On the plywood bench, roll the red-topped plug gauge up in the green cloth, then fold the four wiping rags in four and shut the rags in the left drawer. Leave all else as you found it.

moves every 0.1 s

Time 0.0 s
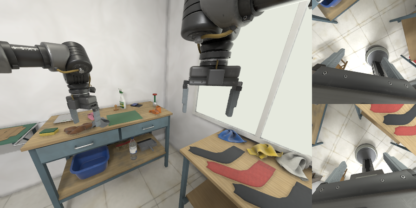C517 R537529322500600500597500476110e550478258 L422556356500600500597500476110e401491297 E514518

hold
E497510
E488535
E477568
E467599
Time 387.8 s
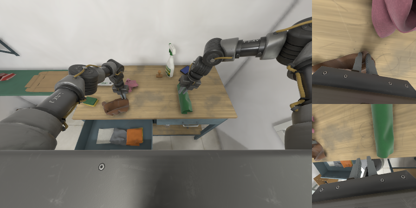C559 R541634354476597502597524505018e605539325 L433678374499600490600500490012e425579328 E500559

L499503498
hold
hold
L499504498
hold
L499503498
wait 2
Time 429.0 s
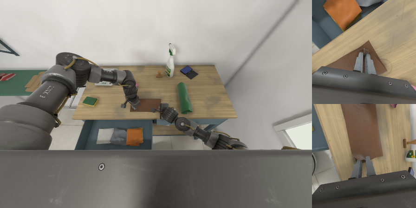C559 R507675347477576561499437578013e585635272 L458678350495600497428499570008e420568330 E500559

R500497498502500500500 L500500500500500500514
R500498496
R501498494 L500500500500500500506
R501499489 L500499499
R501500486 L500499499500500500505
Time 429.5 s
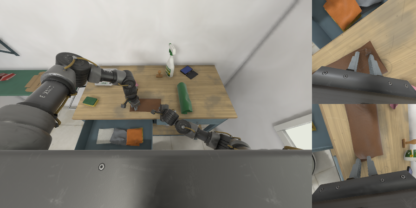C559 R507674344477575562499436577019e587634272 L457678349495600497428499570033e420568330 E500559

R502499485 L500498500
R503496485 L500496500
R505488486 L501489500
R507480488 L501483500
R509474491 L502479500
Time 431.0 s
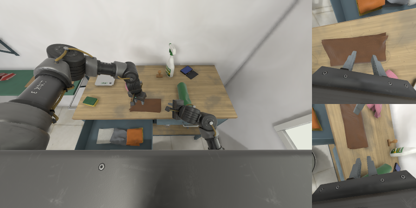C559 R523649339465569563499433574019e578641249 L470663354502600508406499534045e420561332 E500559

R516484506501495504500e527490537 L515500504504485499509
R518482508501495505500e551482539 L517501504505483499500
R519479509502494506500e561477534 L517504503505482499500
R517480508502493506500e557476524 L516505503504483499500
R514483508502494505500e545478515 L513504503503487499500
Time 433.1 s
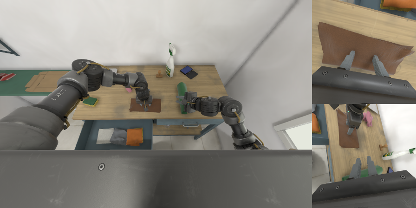C559 R533637344449561560499429571019e607628267 L479677356500599517400499501054e431574330 E500559

hold
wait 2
L499500500
L500502500
L500503500
L500503500
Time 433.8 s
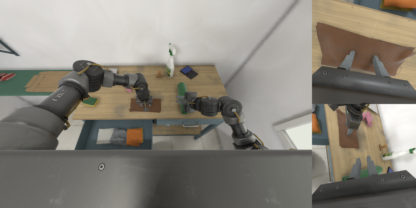C559 R533637344449561560499429571019e607628267 L479678356500598517400499501054e431575330 E500559

L500503500
R500500501
hold
hold
hold
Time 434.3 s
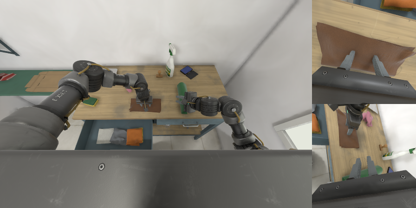C559 R533637344449561561499429571019e607628267 L479678357500598517400500501054e431575330 E500559

hold
L500503500500500500494
hold
L500503500500500500494
L499503499500500500497
hold
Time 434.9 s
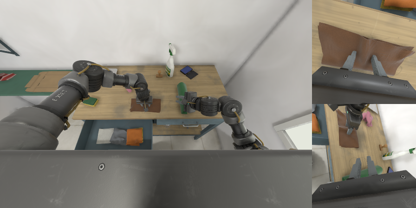C559 R533637344449561561499429571019e607628267 L479678356500598518400500501045e431575330 E500559

hold
L499503500500500500495
hold
hold
hold
L499503500500500500493
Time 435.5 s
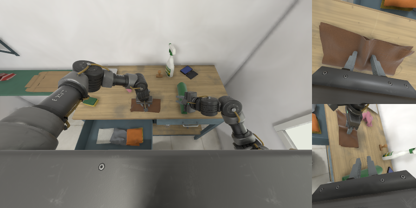C559 R533637344449561561499429571019e607628267 L479678357500598518400500501041e431575330 E500559

hold
hold
hold
L500503499500500500493
hold
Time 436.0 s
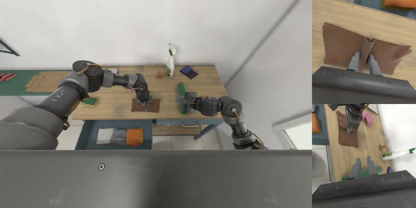C559 R533637344449561561499429571019e607628267 L479678356500598518400500501027e431575330 E500559

hold
L500503499499500500497
L500503499499500500493
hold
L499503500500500500497
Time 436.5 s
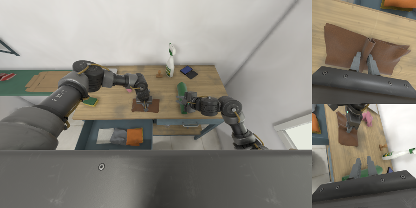C559 R533637344449561561499429571019e607628267 L479678356500598517400500501018e431575330 E500559

hold
L499503500500500500495
hold
hold
hold
L500503500500500501494
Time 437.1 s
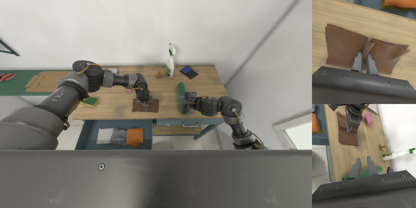C559 R533637344449561561499429571019e607628267 L479678357500598518400500501012e431575330 E500559

hold
hold
hold
L499503499500500499494
hold
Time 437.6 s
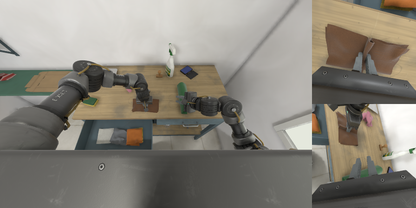C559 R533637344449561561499429571019e607628267 L479678356500598518400500501011e431575330 E500559

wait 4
L500500500
hold
L500500500
hold
hold
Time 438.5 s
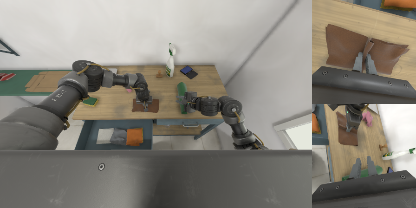C559 R533637344449561560499429571019e607628267 L479678356500598518400500501011e431575329 E500559

hold
hold
L499497500
L500494500
L500489500
L500485499
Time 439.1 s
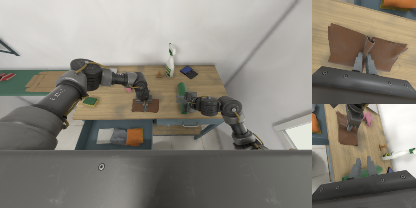C559 R533637344449561560499429571019e607628267 L479675356500598518400500501011e430574330 E500559

L500480500
L500477500499500501500
L500475500
L500475499
L499474500500500501500
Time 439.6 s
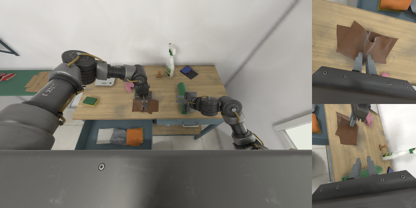C559 R533637344449561560499429571019e607628267 L479665356499598517400499501011e428566332 E500559

L499473500
L498472498500500502500
L497472497500500503500
L497476498500500503500
L497480498499500503500
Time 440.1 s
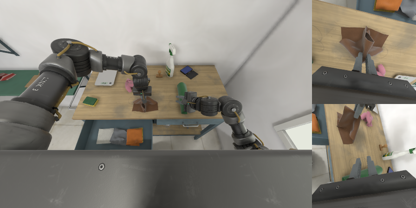C559 R533637344449561560499429571019e607628267 L478650355496598518400496501011e427557333 E500559

L498486498e504483502
Re500500499 L498490499500500501500e504485501
Le503490501
Re499499496 L499498500
hold
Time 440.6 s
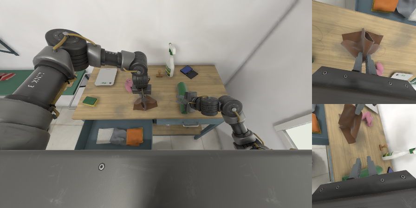C559 R533636344449561560499429571019e607628267 L477647355494598517400494501011e428551333 E500559

hold
hold
hold
hold
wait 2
L500501502
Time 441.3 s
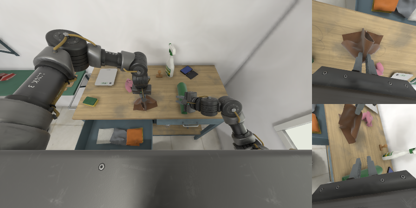C559 R533637344449561561499429571019e607628267 L477647355495598517400494501011e428551333 E500559

L500502506
L501505511501499499500
L501507515
L501510518502499498500
L501511521502499498500
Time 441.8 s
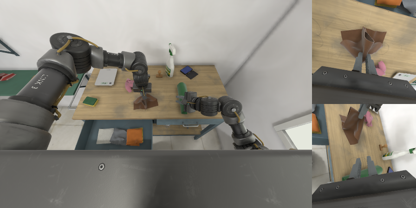C559 R533637344449561560499429571019e607628267 L478650362496598519400496500011e429553333 E500559

L501513521502499498500
L501514520503500498500
L501515519
L500515517503500499500
L501515517
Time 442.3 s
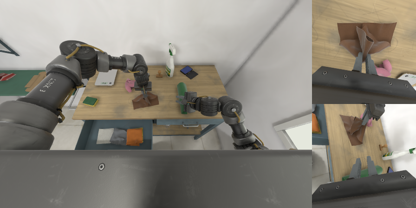C559 R533637344449561560499429571019e607628267 L478658372498597522400498499011e432559333 E500559

L500517516503500499500
L500517515
L500518514503500500500
L501518513
L501519512502500499500
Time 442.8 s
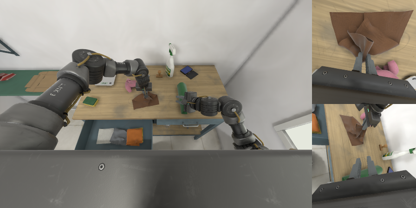C559 R533637344449561560499429571019e607628267 L478667379499597525400499499011e436566332 E500559

L500517510502500499500
L499515508
L500511505
L500507503
L500503501
